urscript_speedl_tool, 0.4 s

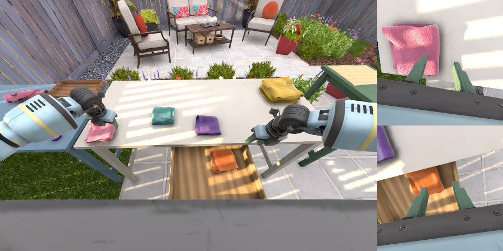R 295 502 302, -16 97 18, 99 16 1, 48. L -394 500 402, -15 97 21, 98 17 -11, 51. Base. Head 0 52. Camera 1362, 0 78 62, 100 0 0

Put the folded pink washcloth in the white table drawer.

speedl(in_tool([0.000, 0.000, 0.000, 0.00, 0.00, 0.00]), a=5) # right
rq_move(143) # right
speedl(in_tool([0.014, 0.000, 0.053, 0.11, -0.04, -0.38]), a=5) # left
rq_move(137) # left
set_base([0.000, 0.000, 0.000])
set_head([0.00, 0.00])
